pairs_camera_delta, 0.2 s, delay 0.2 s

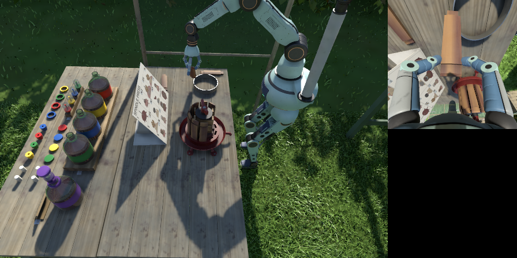R -14 -388 1525, -3 75 66, 77 43 -46, 98, tips 0 -31 146, 22 15 147, -98 57 127. Base. Camera 1165, 3 -61 -79

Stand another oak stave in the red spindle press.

position x=+29 y=+29 z=-55 rotation rx=-0.8 ry=+3.8 rz=+8.9 grip=-15 thumb thumb_x=+0 thumb_y=+9 thumb_z=-3 index index_x=-7 index_y=-11 index_z=-4 middle middle_x=+0 middle_y=+0 middle_z=+0 | base forward=+0 left=+0 turn_left=+0.0
